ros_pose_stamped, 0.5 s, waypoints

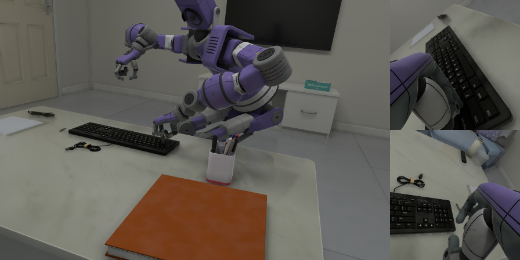R 510 -60 663, 0 0 -100, 98 21 0, 12, tips 17 28 106, 17 67 108, 6 43 74, -10 40 66. L 428 206 478, 8 -9 -99, -69 72 -12, 0, tips 21 -44 80, 18 -44 123, 6 -44 74, -10 -40 66. Camera 801 1211 890, -43 -85 -32, -90 43 8
right_pose: {position: {x: 0.5098, y: -0.0599, z: 0.6626}, orientation: {x: 0.630, y: 0.776, z: 0.001, w: 0.000}}
right_gripper: {position: 0.0118}
right_thumb: {thumb_x: 0.0173, thumb_y: 0.0281, thumb_z: 0.1060}
right_index: {index_x: 0.0173, index_y: 0.0666, index_z: 0.1076}
right_middle: {middle_x: 0.0065, middle_y: 0.0431, middle_z: 0.0744}
right_ring: {ring_x: -0.0098, ring_y: 0.0402, ring_z: 0.0659}
left_pose: {position: {x: 0.4284, y: 0.2064, z: 0.4781}, orientation: {x: -0.372, y: 0.926, z: -0.057, w: 0.023}}
left_gripper: {position: 0.0000}
left_thumb: {thumb_x: 0.0211, thumb_y: -0.0437, thumb_z: 0.0804}
left_index: {index_x: 0.0179, index_y: -0.0439, index_z: 0.1232}
left_middle: {middle_x: 0.0063, middle_y: -0.0436, middle_z: 0.0745}
left_ring: {ring_x: -0.0102, ring_y: -0.0401, ring_z: 0.0662}

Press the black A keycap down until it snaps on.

right_pose: {position: {x: 0.5104, y: -0.0596, z: 0.6623}, orientation: {x: 0.630, y: 0.776, z: 0.000, w: 0.000}}
right_gripper: {position: 0.0122}
right_thumb: {thumb_x: 0.0173, thumb_y: 0.0282, thumb_z: 0.1064}
right_index: {index_x: 0.0178, index_y: 0.0661, index_z: 0.1077}
right_middle: {middle_x: 0.0065, middle_y: 0.0432, middle_z: 0.0742}
right_ring: {ring_x: -0.0098, ring_y: 0.0400, ring_z: 0.0653}
left_pose: {position: {x: 0.4304, y: 0.2062, z: 0.4884}, orientation: {x: -0.373, y: 0.926, z: -0.052, w: 0.019}}
left_thumb: {thumb_x: 0.0211, thumb_y: -0.0444, thumb_z: 0.0804}
left_index: {index_x: 0.0162, index_y: -0.0535, index_z: 0.1260}
left_middle: {middle_x: 0.0063, middle_y: -0.0436, middle_z: 0.0744}
left_ring: {ring_x: -0.0101, ring_y: -0.0401, ring_z: 0.0661}
